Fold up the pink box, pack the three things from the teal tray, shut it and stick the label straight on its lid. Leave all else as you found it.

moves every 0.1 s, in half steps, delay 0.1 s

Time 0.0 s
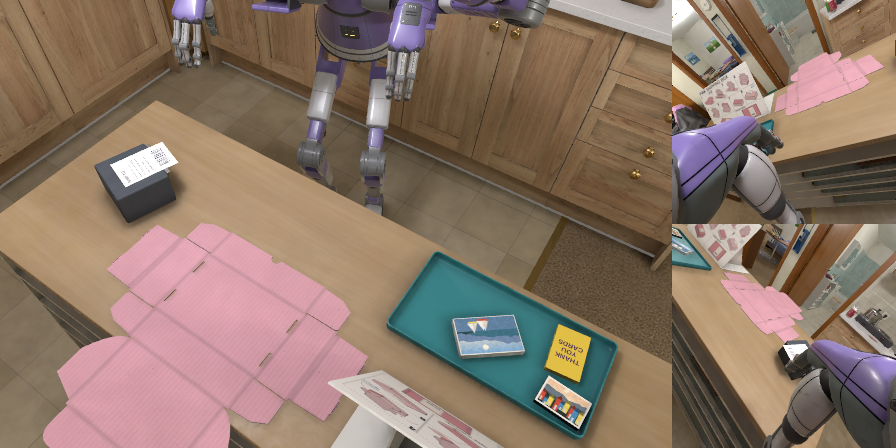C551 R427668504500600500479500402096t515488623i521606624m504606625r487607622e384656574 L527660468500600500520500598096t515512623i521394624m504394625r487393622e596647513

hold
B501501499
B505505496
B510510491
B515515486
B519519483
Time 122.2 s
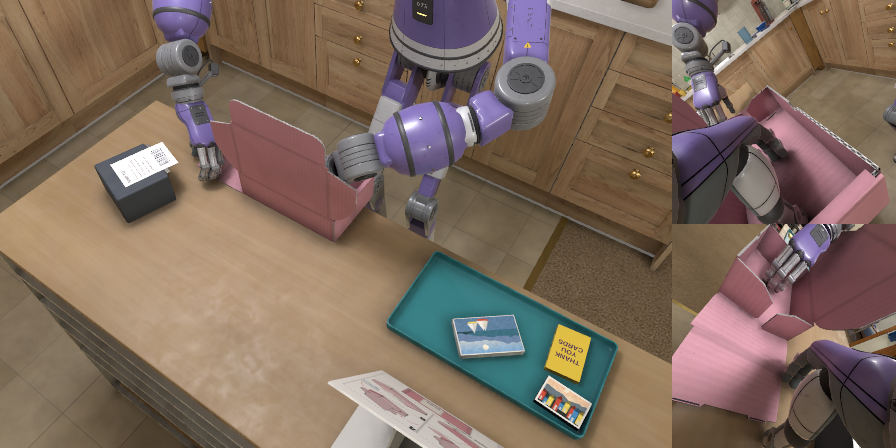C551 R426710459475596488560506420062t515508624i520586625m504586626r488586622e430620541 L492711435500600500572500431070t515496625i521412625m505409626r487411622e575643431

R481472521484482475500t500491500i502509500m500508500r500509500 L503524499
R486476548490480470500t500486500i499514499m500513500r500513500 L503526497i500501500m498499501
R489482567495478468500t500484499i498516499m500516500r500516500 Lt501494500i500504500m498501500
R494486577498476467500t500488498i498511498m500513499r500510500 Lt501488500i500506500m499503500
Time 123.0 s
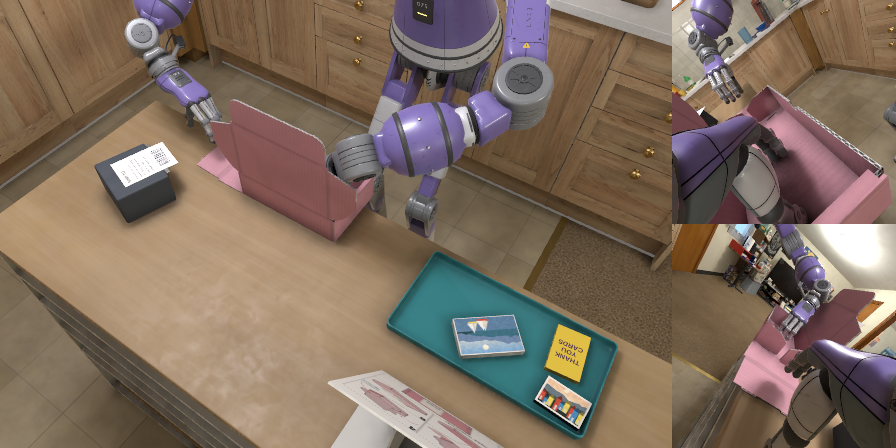C551 R425704483518596476575471440096t515488623i521605624m504606625r487606622e429631560 L491711435500600500572500431067t515493624i522412625m505411625r487411622e574643432

R520518576501492486500 Lt500498501i499502501m500501501
R513512550502496490500 Li499501501
R508508524 Lt501500500
R502504507 Lt500501500
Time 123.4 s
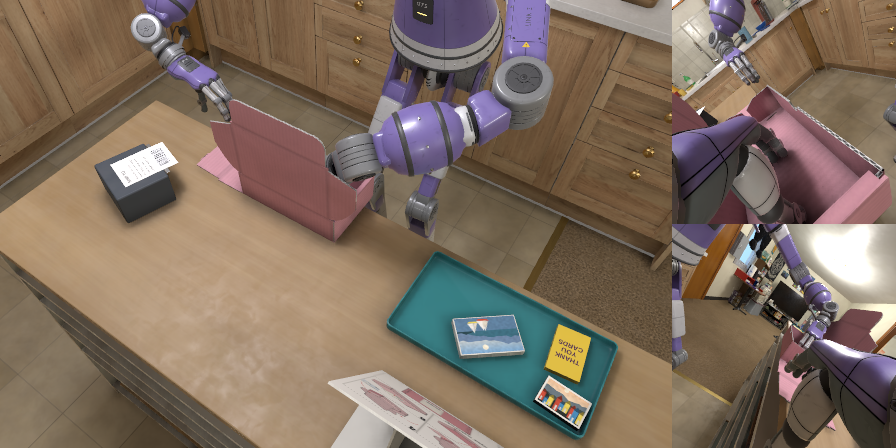C551 R430706499529593477575463445096t515488623i521605624m504607625r487607621e430632570 L491711435500600500572500431065t515492625i522412626m504412625r487411622e574643432

Li499500500
Lt500502500m499500500
hold
hold
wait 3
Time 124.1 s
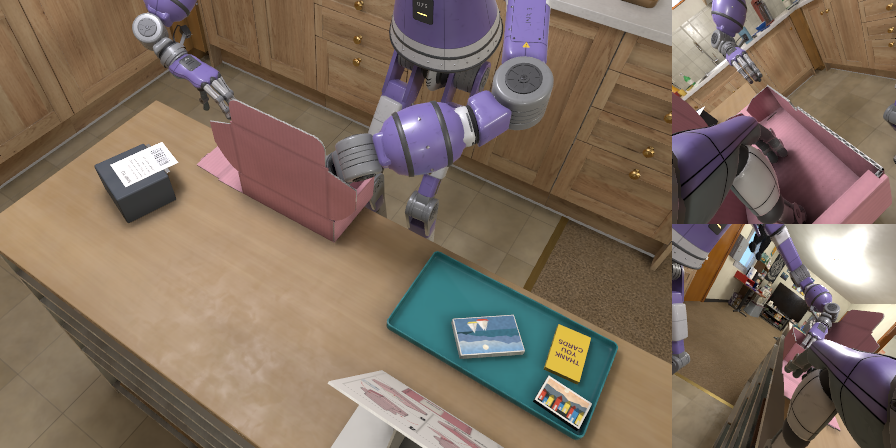C551 R430707501530593478575463445096t515488623i521605624m504607625r487607621e430632571 L491711435500600500572500431065t515492624i522412625m504412625r487411622e574643432

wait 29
R496506499500498500500
R487528506499496497500
R479552511498494495500
R481566510498494495500
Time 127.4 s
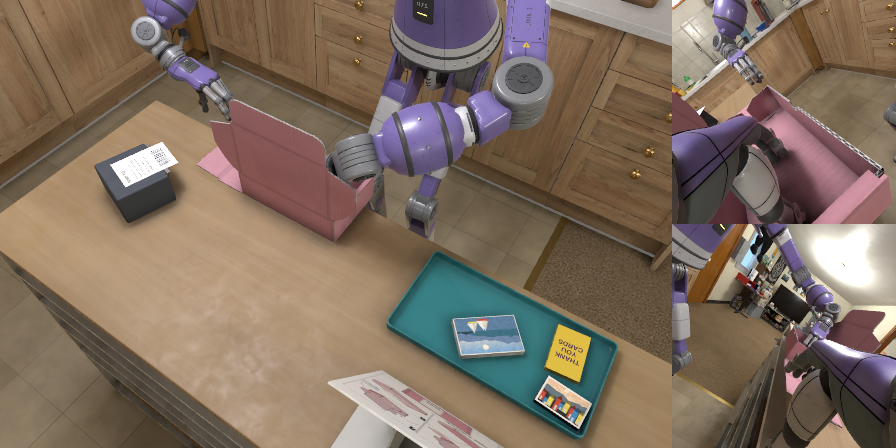C551 R428710502531592478575461447096t515488623i521605624m504607625r487607621e430634569 L491711435500600500572500431065t515492624i522412625m504412625r487411622e574643432

R490562503499494497500
R505548493
R518532486500500500500
R524512482
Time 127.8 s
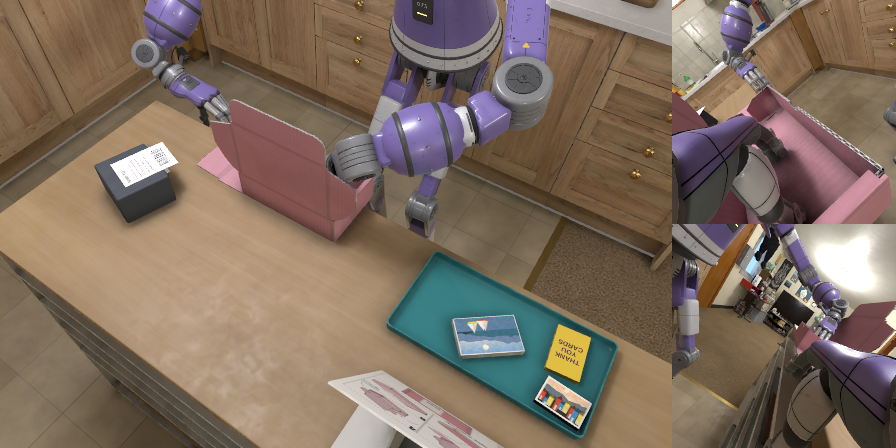C551 R428721502534591478576459450096t515488623i521605624m504607625r487607621e432643560 L491711435500600500572500431065t515492624i522412625m504412625r487411622e574643432

R522496483
R514472486
R511454487500498500500t500502501i500498501m500497501r500505498
R514440482501490503500r499508498
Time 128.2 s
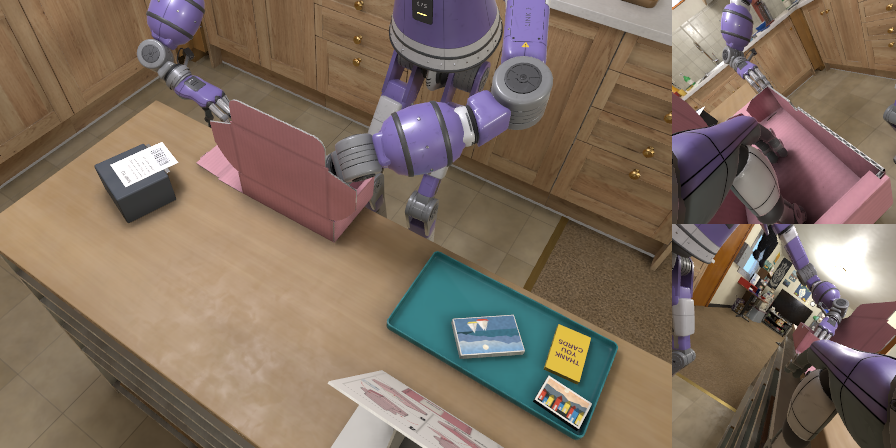C551 R431719500534591477575459449096t515488623i521605624m504607625r488598623e432642562 L491711435500600500572500431065t515492624i522413625m504412625r487411622e574643432

R516428476503482503500t500505502m500496501r499505498
R521426467503474503500t500506502m500499500r499504498e488458480
R524428460505468504500t500512503i500496501m500498500r499501499
R530430450506470507500t501523503i500490502m500495500
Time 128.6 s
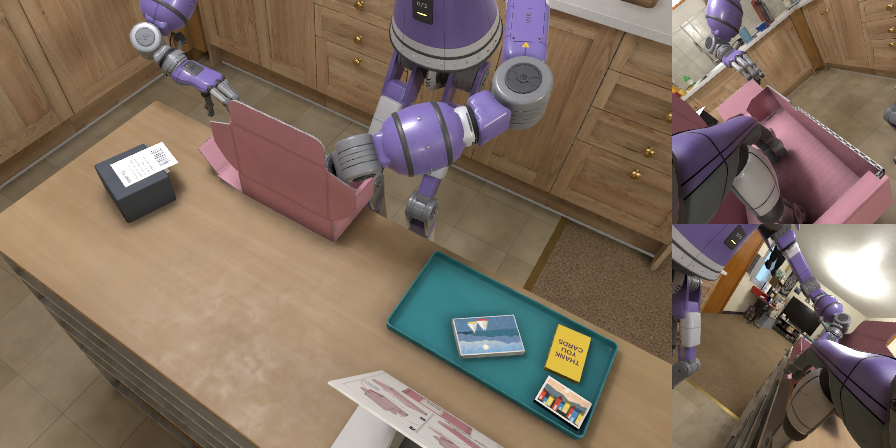C551 R434704496535592482582461459094t515493625i521602625m504603626r488598622e430634564 L491711435500600500572500431065t515492624i522412625m504412625r487411622e574643432

R534434440505478508500t501525502i500488502m500494500
R533442427503488510500t501529499i500487502m500492501
R531454413503494510500t501521497i500492500m500493500r500500499
R526470411504502506500t501515496i500494499m500494500r500498500
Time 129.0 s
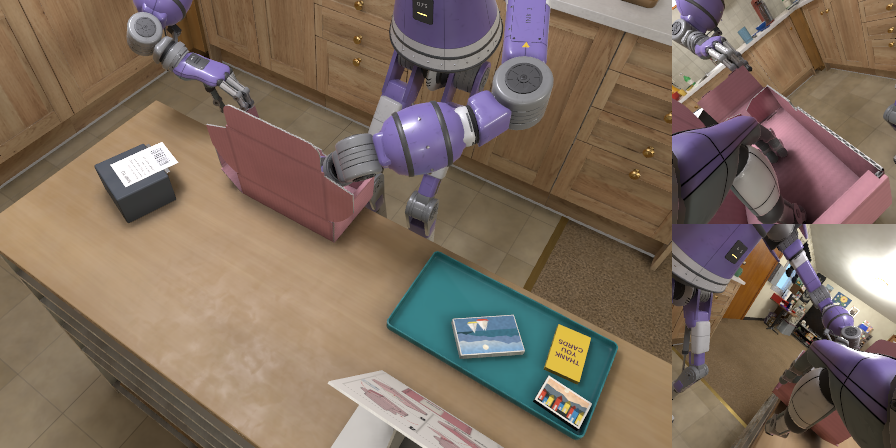C551 R441691483531595489590467470049t516525627i521583629m504595626r488598622e429627555 L491711435500600500572500431065t515492624i522412625m504412625r487411622e574643432

R522478410502508505500t499482498i500504496m500490499r499487501
R516488420501518503500t499472500i500510497m500497500r499490500
R517494429500526500500t499493500i501493496m500482499r499479498
R526500444500532500500t500501499i501494498m500488499r500489499
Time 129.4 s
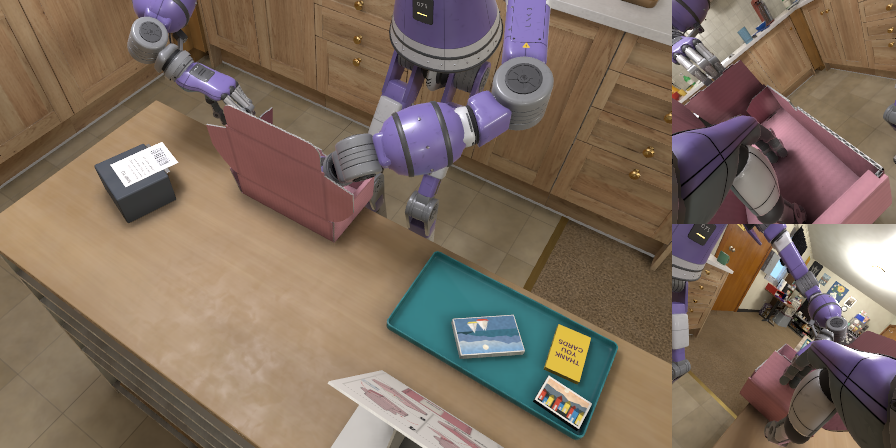C551 R445687466527596488588471462058t515512625i521584627m504586626r487586622e430626544 L491711435500600500572500431065t515492624i522412625m504412625r487411622e574643432

R538504452500530500500t500499500i500506499m500499500r500502500
R540510462498520499500t500492500i500509500m499509500
R538518468497508497500t500498500i500501500m499505501r500502500
R533526476496502494500t500499500i500498500m500503500r501500500
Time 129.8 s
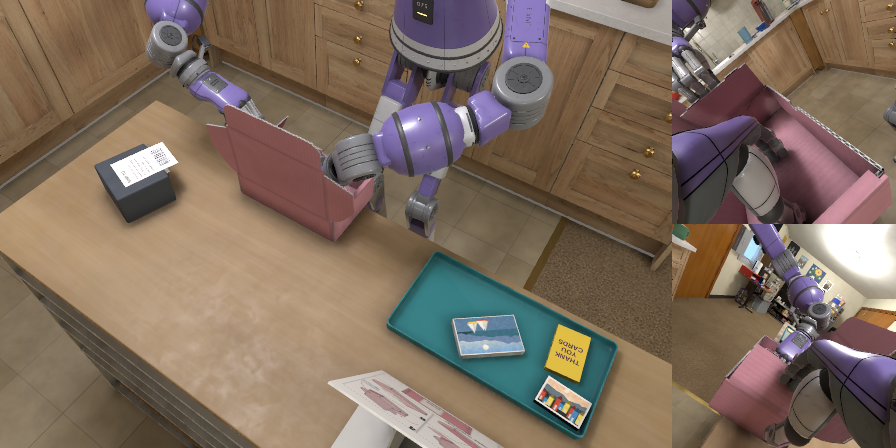C551 R453688457525595483580470447055t515511625i521582626m504582625r487583622e430626543 L491711435500600500572500431065t515492624i522412625m504412625r487411622e574643432

R524530482497500492500t500502500m500499500
R516536487496500494500t499500500
R510538491
R504528495i500503500m500501500
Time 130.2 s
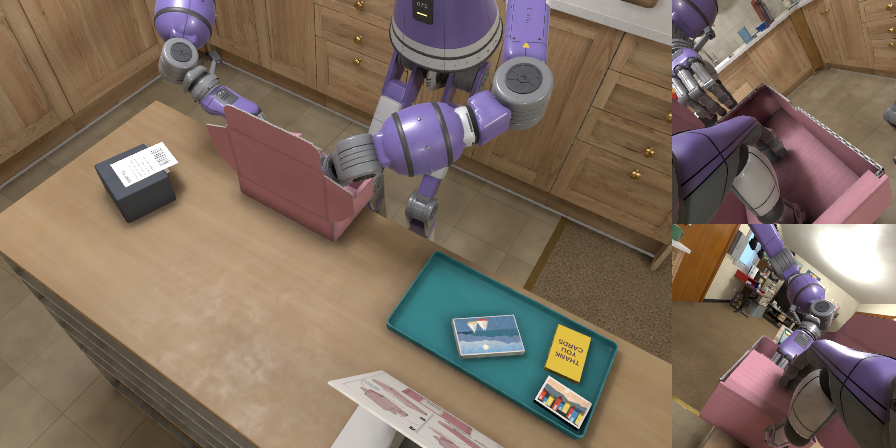C551 R458694454529594481578465448053t515513625i521580626m504581625r488582622e432630540 L491711435500600500572500431065t515492624i522412625m504412625r487411622e574643432

hold
hold
Ri500499500m501500500
R499504497502500501500t501503500i500497500m501498500r500497500
R505510491507500509500t501505500i500495500m500495500r500495500
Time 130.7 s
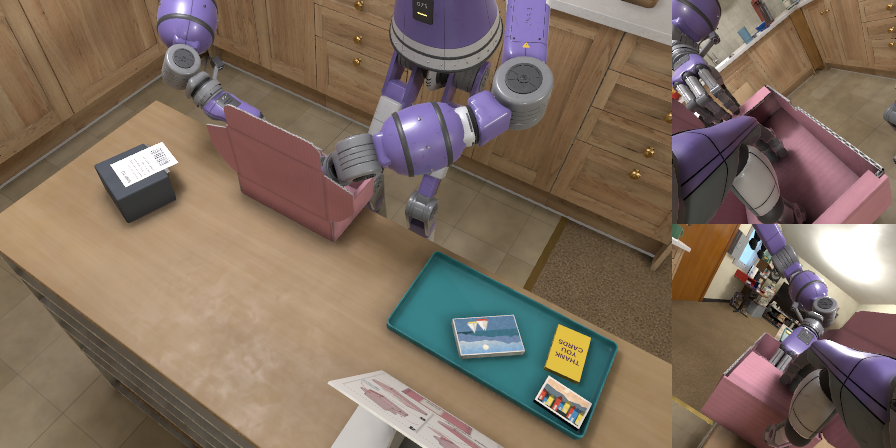C551 R458696454529594480578465448054t514513625i521582626m504582625r488582622e432632540 L491711435500600500572500431065t515492624i522412625m504412625r487411622e574643432

R511518487512500518500i500495500
R511518489515498523500t500504500i500496500r500496500
R505516493515500521500t500504499m500500501r500497500e505466472
R502516494515500521500t501515498i500491499m500497500
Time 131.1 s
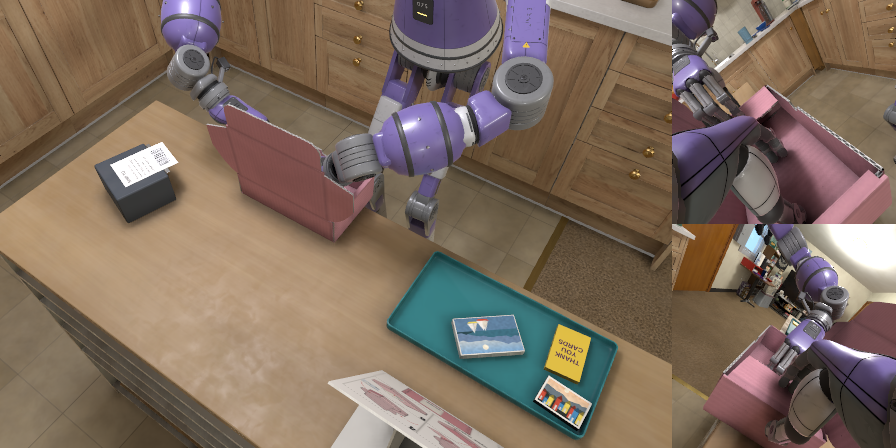C551 R460698453519597487581477446044t515517625i521576626m504577625r488577622e433629536 L491711435500600500572500431065t515492624i522412625m504412625r487411622e574643432

R502516494515500521500t501517496i500489498m500495499r499498500
R505516493517500524500t501518496i499488498m500494499r499495500
R505518493517500528500t500507499i499494499m500498500r500495500
R507520492519500529500t500503500i500498500
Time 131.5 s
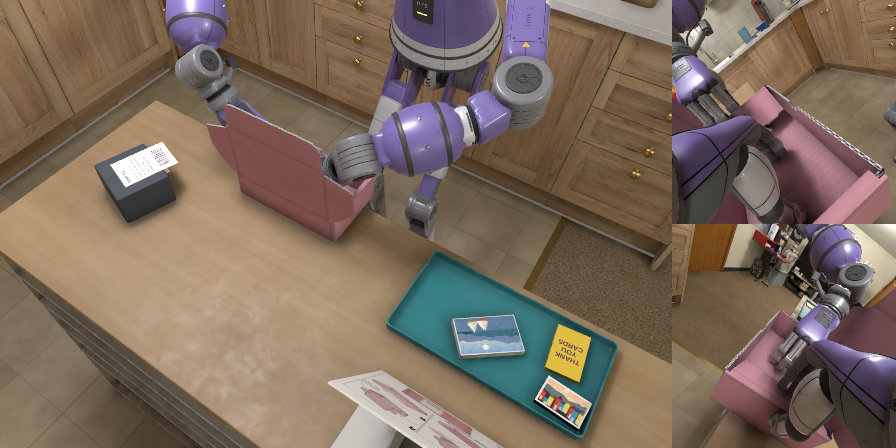C551 R460701453504600498583496445031t516526623i521571625m504573624r487573622e434622530 L491711435500600500572500431065t515492624i522412625m504412625r487411622e574643432

R508520490519500529500t500501500i500501500r500499500
R505518493518498526500r500501500
R504518495517498524500i500500501m500498499
R501518496515500521500i500499500m500497499e522494466
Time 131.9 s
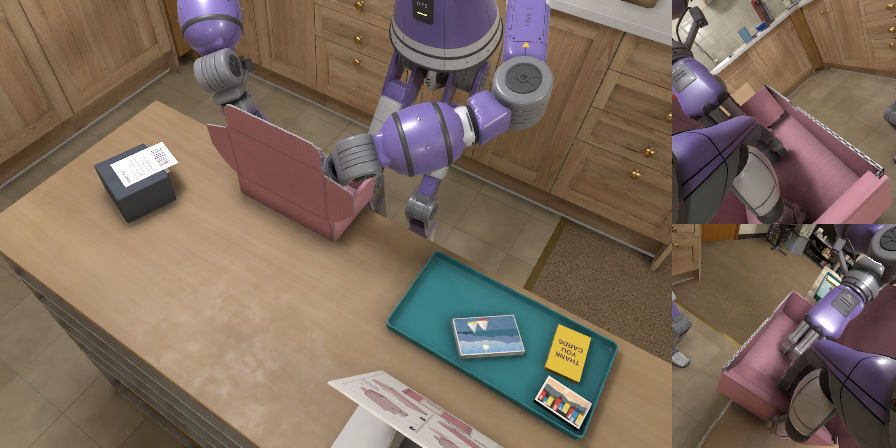C551 R460704452483598510582520446033t515523624i521570625m504572625r487570622e439614520 L491711435500600500572500431065t515492624i522412625m504412625r487411622e574643432

R501516496515500521500m500498500e520500471
R501520498515500523500e521506467
R499520497515500523500t500499500i500501500m500502501r500497500e523508468
R499516497511500515500t501513498i500494499m500498500r500495500e514512480
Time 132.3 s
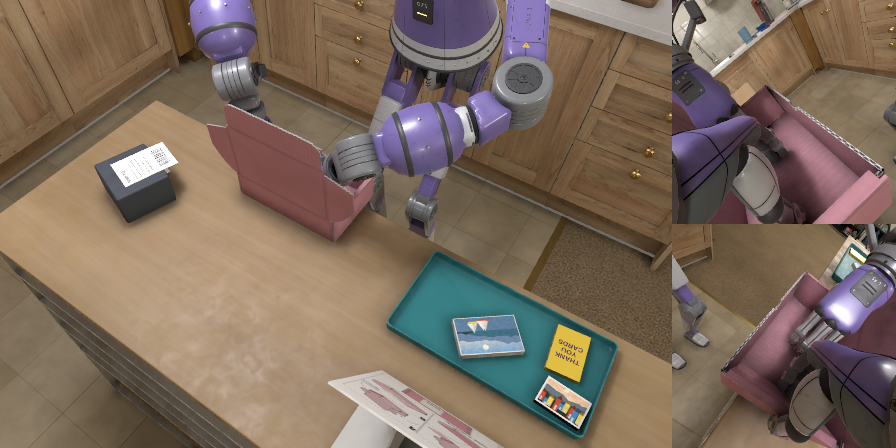C551 R460706453468592521577538449031t515524624i521569625m504570624r488571622e444613513 L491711435500600500572500431065t515492624i522412625m504412625r487411622e574643432

R496510499t502528492i500486497m500494499e502514494
R495510502501500498500t503539486i499481494m500490497e493516508
R492512503500500496500t503536487i499480494r500493498e490518515
R495512502495500492500t503529489i499481494m501490497r500495498
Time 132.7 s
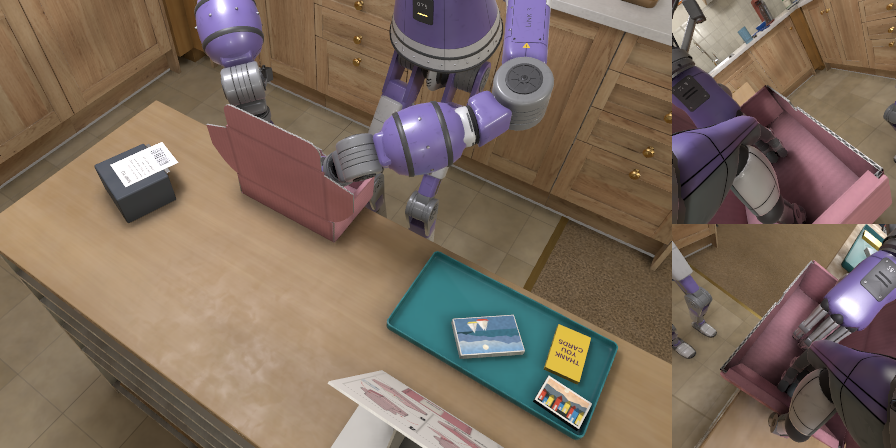C551 R459707453463590524575544450025t516529622i521568625m504570624r488567622e444615512 L491711435500600500572500431065t515492624i522412625m504412625r487411622e574643431

R498508499492500486500t503526490i500482494m501491498r500495499
R498504499489500479500t503525490i500484495
R498502499484500475500t503526489i500485495m500496500
R497502501482500474500t503527488i499485495m500496500r500498500
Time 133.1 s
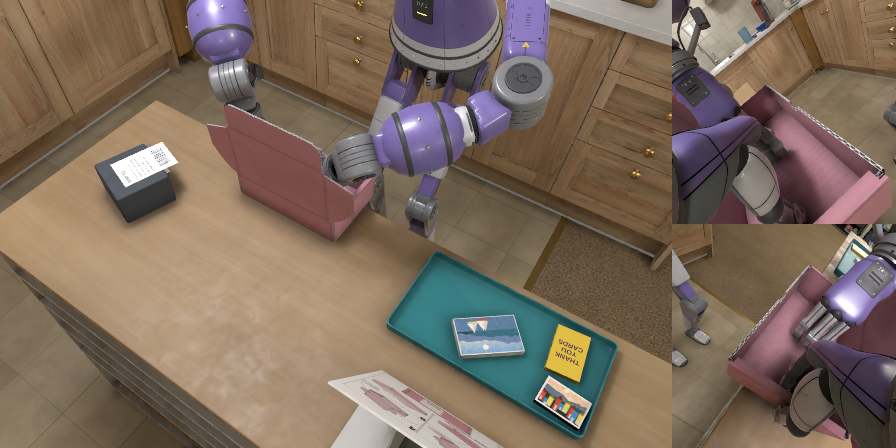C551 R457708454472594519578534448006t516537621i521557623m505559622r488561620e440619518 L491711435500600500572500431065t515492624i522412625m504412625r487411622e574643432

R498502499485498477500i499484494m500495499r500498500
R499504497491498484500t503527488i499482493m500493498r500498500
Ri500481492m500492497r500497499
Ri500480491
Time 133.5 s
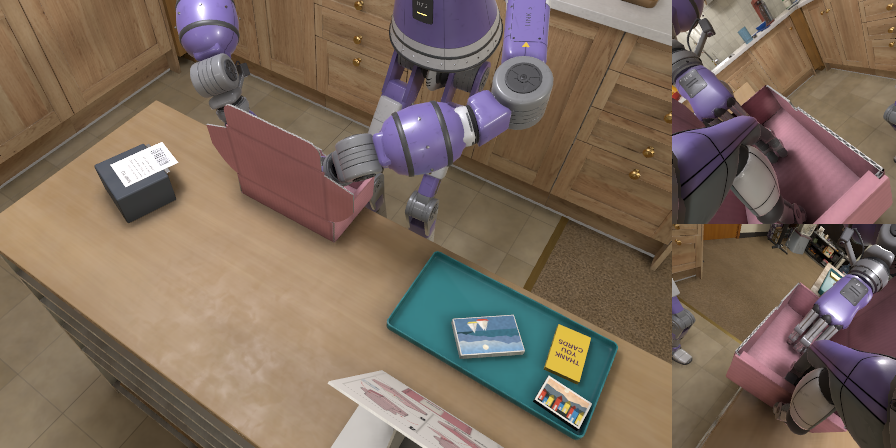C551 R457707454486599509582516446004t516539621i520558624m504559623r487559621e436624525 L491711435500600500572500431065t515492624i522412625m504412625r487411622e574643432

Rt503527487m500492496
R501506496502500501500
R505506493508500512500
R505506491515500521500
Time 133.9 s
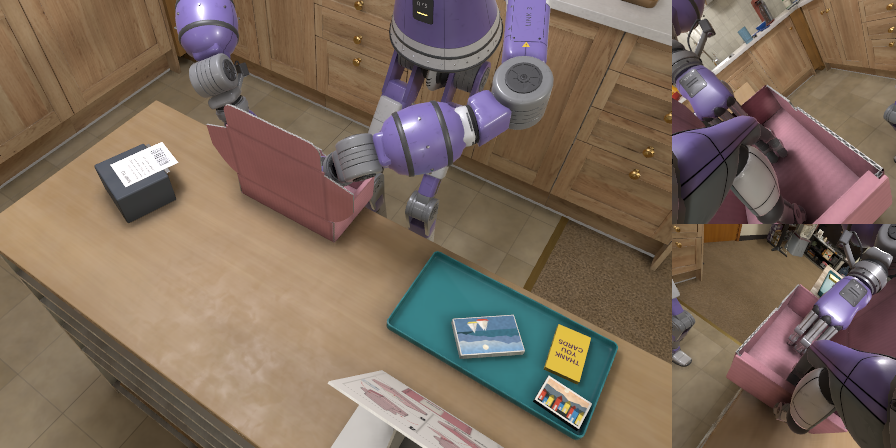C551 R457707454486599509582516446004t515539622i517557624m504558623r487558620e436624525 L491711435500600500572500431065t515492624i522412625m504412625r487411622e574643432

R508506490520500527500
R508506490519500529500
R508506490519500529500
R506506490518502526500t503524490i503485494m501494497r500500501
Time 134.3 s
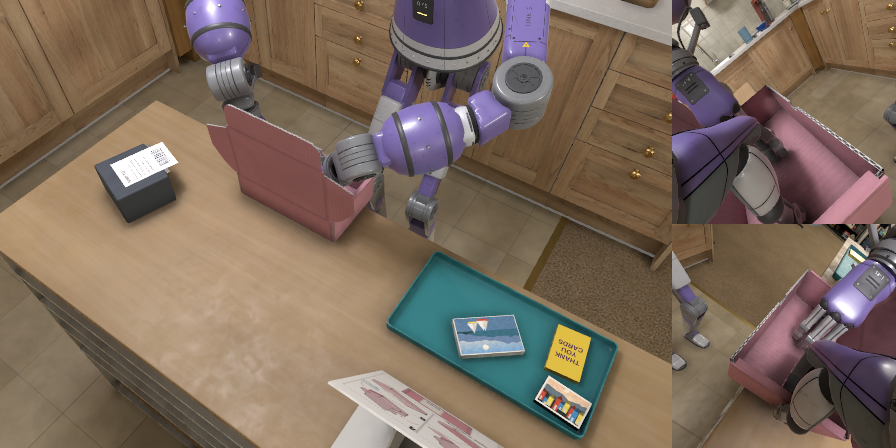C551 R458707454469593520578537449005t514537623i517557624m504558623r487557620e441618517 L491711435500600500572500431065t515492624i522412625m504412625r487411622e574643432

R500498494t501509498i501495499m500498500r500500501
R495492496502500505500t499502500i499500500m500499501r500501500
R495488496500500500500t499502500i498500500m499500501r500501499
R497484497501500498500t500502499i499500499r500501499
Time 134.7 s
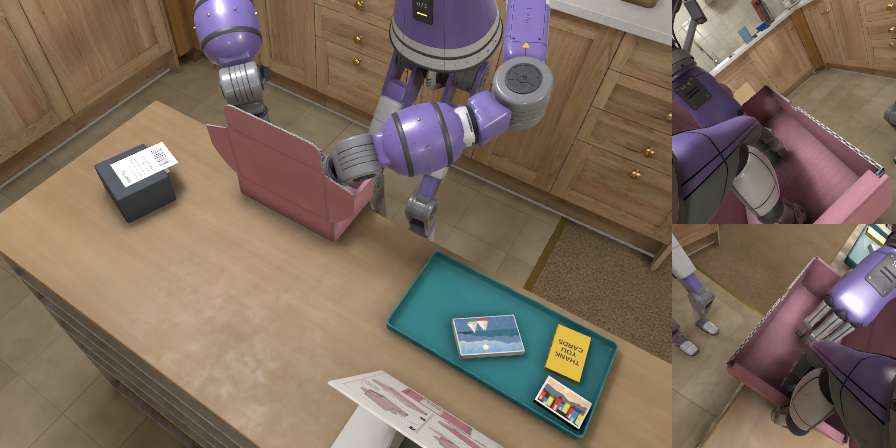C551 R458707454462589525574545451011t515533624i517559625m504560623r487558621e443616513 L491711435500600500572500431065t515492624i522412625m504412625r487411622e574643432

R496470499495502492500t500500499i500499499m500500499r500502500
R495460502491502486500t500496499i500503499m500504499r500505500
R495468502492500488500t500490500i501509500m501510500r500509501
Rt500491502i503511501m501509502r500508501
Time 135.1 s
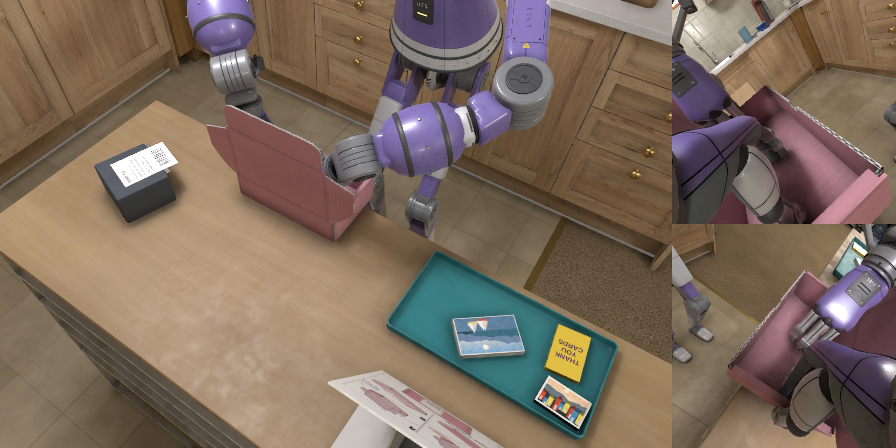C551 R457701454468592521577538449013t515533623i516561624m503561623r487561620e440614518 L491711434500600500572500431065t515492624i522412625m504412625r487411622e574643432

R499502497501500498500i503506501m501505502r500506501
Ri503501501
hold
Ri501500500
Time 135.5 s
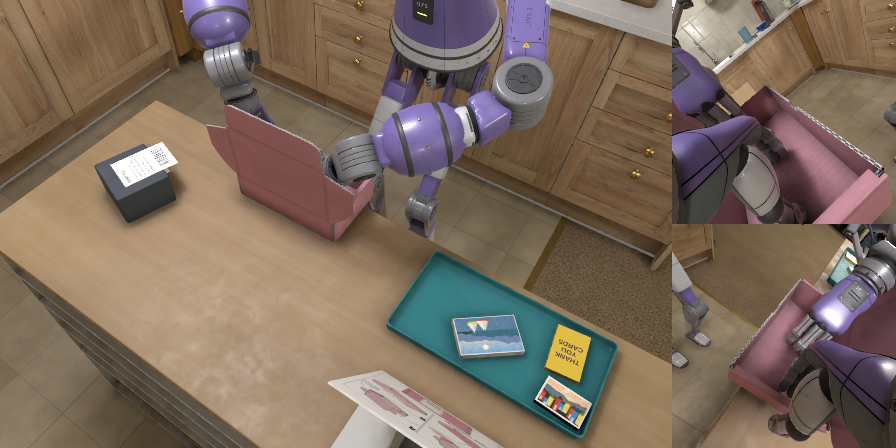C551 R457700454470593519578536448031t514524624i520570625m504570625r487569621e439613519 L491711434500600500573500431065t515492624i522412625m504412625r487411622e574643432

R499502497
R499504497
hold
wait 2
R494480500494498489500t501498499i500501500m500502500r500502500 L511496498499488497500t500496500i499505500m500503501r500502500
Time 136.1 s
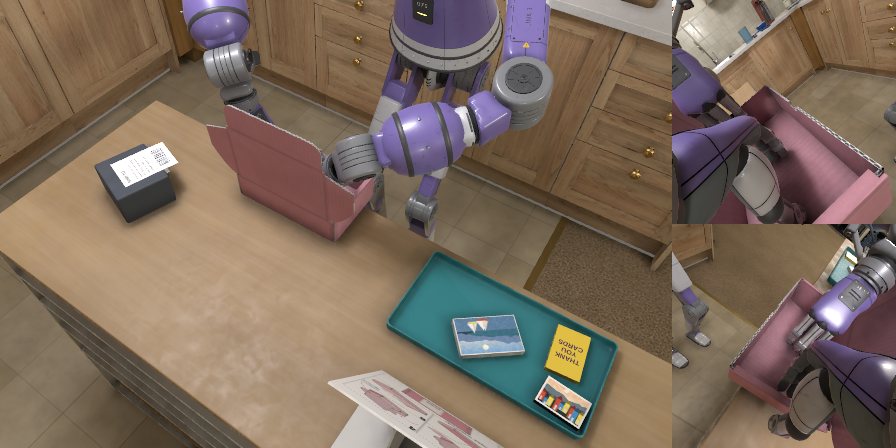C551 R457700454470593520578536448031t514524625i521570625m504570625r487570621e439614519 L491711434500600500573500431065t515492624i522412625m504412625r487411622e574643432

R486458503485498477500t501497499i500502500m500503500r500503500 L518462498499476497500t500492500i499508500m500504500
R480454507481498471500t500498500 L521424495498474499500t501487499i500510500m501506500r500502500e551446479
R482466512481500471500 L524406492498478499500t500503500i500498500m501500500
R480488514483500472500 L540420475
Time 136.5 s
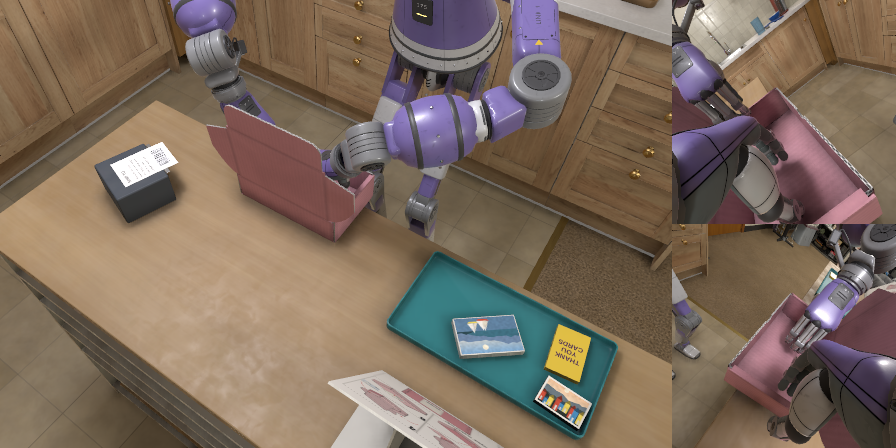C551 R455693454482598511582521447035t515522624i521572625m504572625r487572621e435614527 L494704434501600499581499441052t515484624i521420625m504416625r487413622e581638429

R480502512484500475500 L544444463m500498500
R488510508 L530474473502498501500
R495504502498500495500 L510494491
R500502500
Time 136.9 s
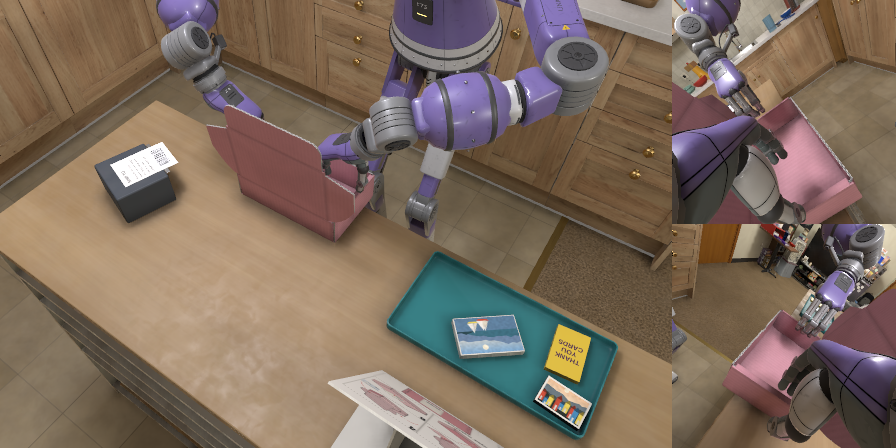C551 R452692456499600501584502446036t515521624i521572625m504573625r487573621e432620536 L501691428501600499584499446061t515491624i521415625m504414625r487414622e590631428

L500502500
R500500500500500500500 L500500500
R499500502 L503496497
R500500504499500497500 L512496492
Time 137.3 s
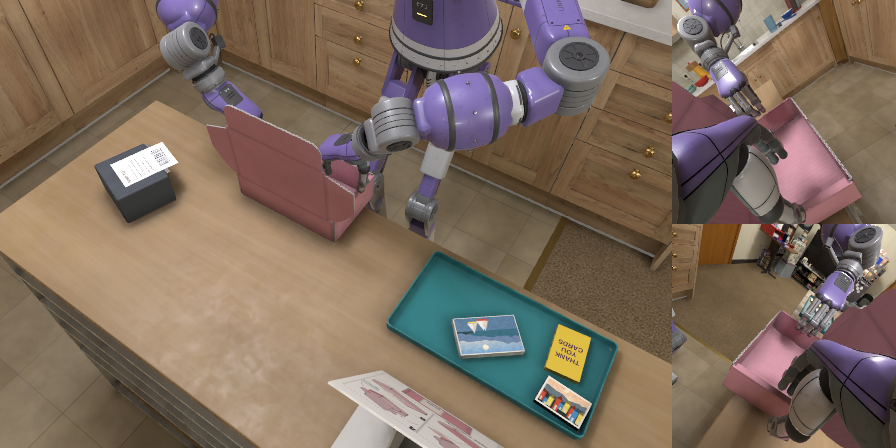C551 R452692456499600501584501446036t515521624i521572625m504573625r487573621e432620536 L501691429501600499584499446062t515491624i521415625m504414625r487414622e591631428

L536500469
L556504449
R500502500 L555506446502500501500
L539506461
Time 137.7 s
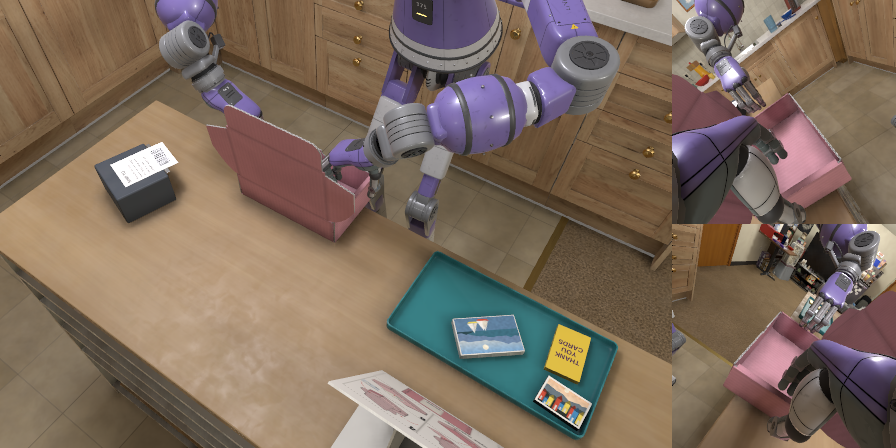C551 R452692457500600500584500446036t515521624i521572625m504573625r487573621e432621536 L508690423501600499584499446062t515491624i521415625m504414625r487414622e596631428

L520504482
hold
hold
hold
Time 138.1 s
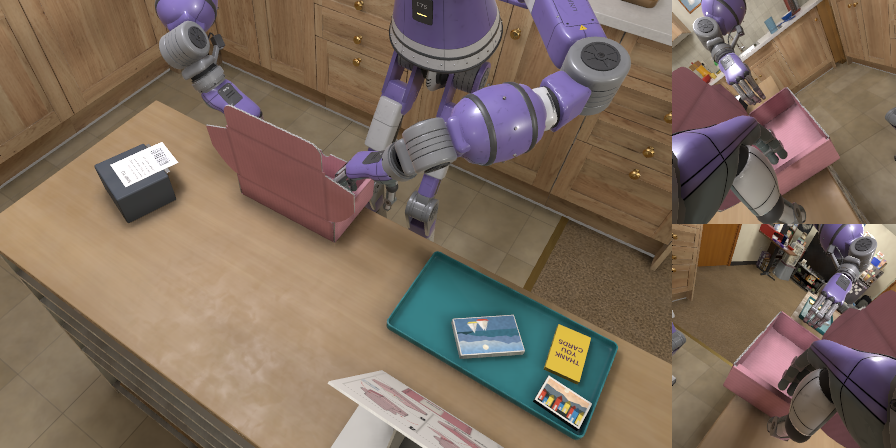C551 R452692457500600500584500446036t515521624i521572625m504573625r487573621e432621537 L513691417500600500584500446062t515491624i521415625m504414625r487414622e599632429

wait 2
R502500501
R501500503 L499500502
R501500503
hold
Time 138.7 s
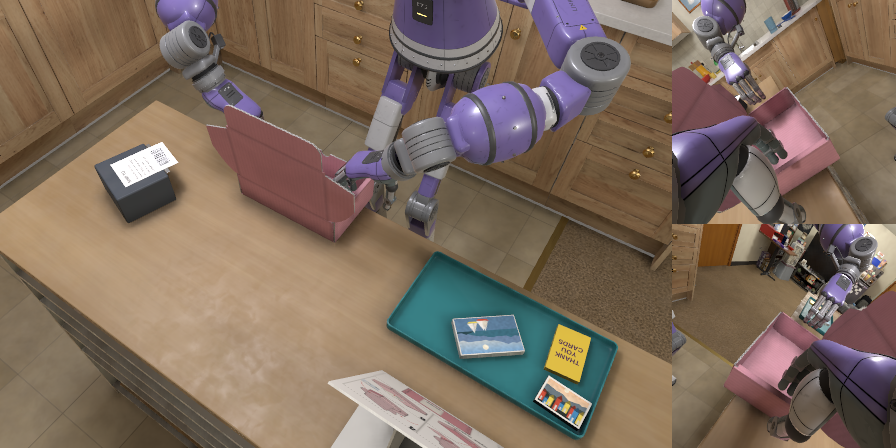C551 R452692457500600500584500446036t515521624i521572625m504573625r487573621e431621537 L513691418500600500584500446062t515491624i521415625m504414625r487414622e599632429

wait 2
R499510497
R497518497
R498524499
R497524501
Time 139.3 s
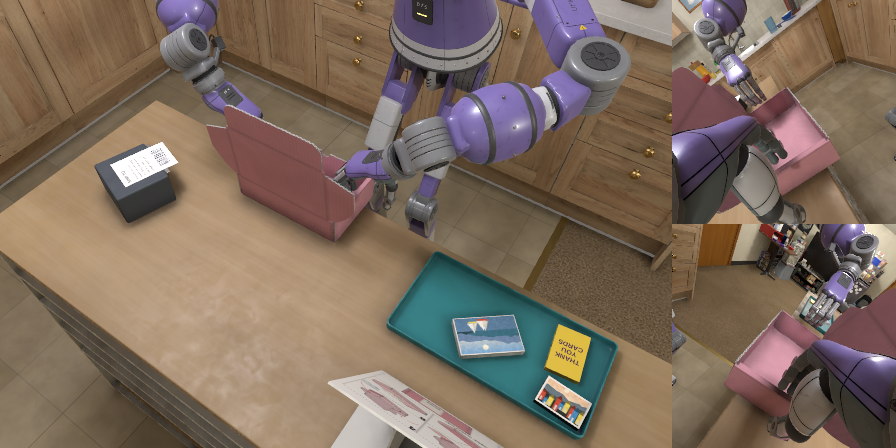C551 R452694457500600500584500446036t515521624i521572625m504573625r487573621e432622536 L513691418500600500584500446062t515491624i521415625m504414625r487414622e599632429

R497528501
R497534503i500502501
R494536504m499501501 L497508497
L498514495
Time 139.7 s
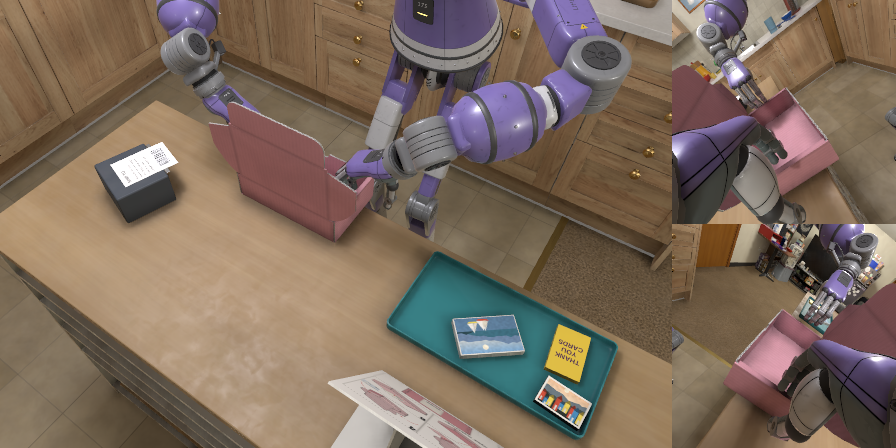C551 R453695456502600499584498446034t515521624i521570624m504571624r487573621e432623536 L514691418500600500584500446062t515491624i521415625m504414625r487414622e599632429

R494524504i500504502m499502502 L498518495
R496508505i500505502 L498518495
R496484511502506505500i500505502m500502502 L497518497e498502499
R494462521501512503500 L501520498
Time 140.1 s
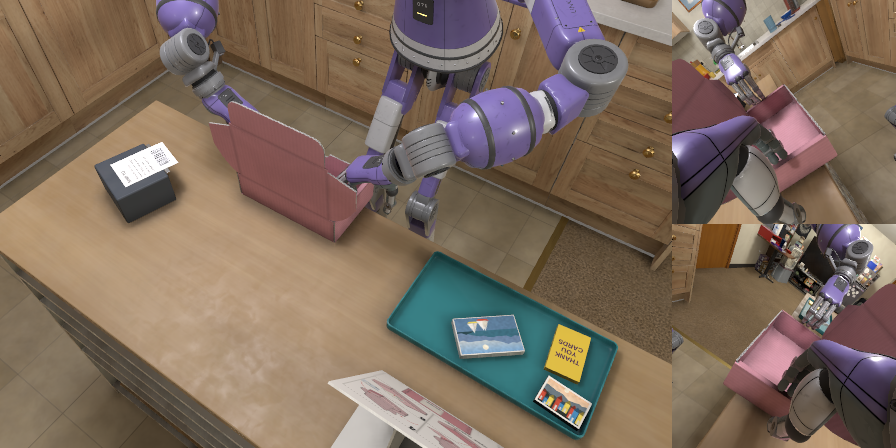C551 R452695457502600499584498446035t515521624i521571625m504572625r487573621e432623536 L514694417500600500584500446062t515491624i521415625m504414625r487414622e598633429

R490452537498524499500i501500500 L505524498m499499501
R486462553497532497500i500498499m500499499 L507532498
R485470556496536494500 L505534498m499499502
R482468553496538494500
